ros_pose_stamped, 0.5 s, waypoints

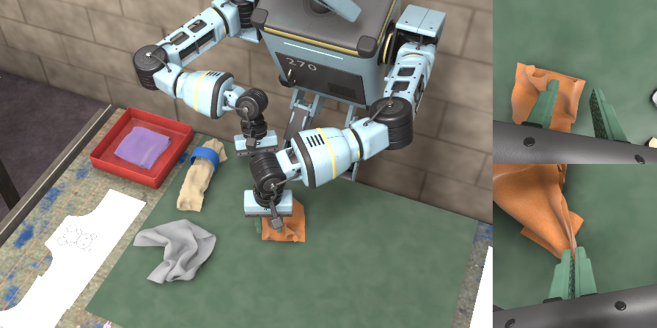R 451 -30 880, 34 25 -91, 56 -83 -2, 3. L 624 79 926, -1 1 -100, 42 -91 -1, 38. Base. Camera 1405 447 2158, -58 -31 -75, -44 90 -3
right_pose: {position: {x: 0.4508, y: -0.0299, z: 0.8800}, orientation: {x: -0.934, y: -0.285, z: -0.205, w: 0.071}}
right_gripper: {position: 0.0032}
left_pose: {position: {x: 0.6236, y: 0.0786, z: 0.9265}, orientation: {x: -0.976, y: -0.216, z: 0.004, w: 0.004}}
left_gripper: {position: 0.0384}
base: {forward: 0.0000, left: 0.0000, turn_left: 0.000}

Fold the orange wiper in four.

right_pose: {position: {x: 0.4510, y: -0.0297, z: 0.8800}, orientation: {x: -0.934, y: -0.285, z: -0.205, w: 0.071}}
right_gripper: {position: 0.0010}
left_pose: {position: {x: 0.6165, y: 0.0748, z: 0.9096}, orientation: {x: -0.977, y: -0.211, z: 0.003, w: 0.003}}
left_gripper: {position: 0.0354}
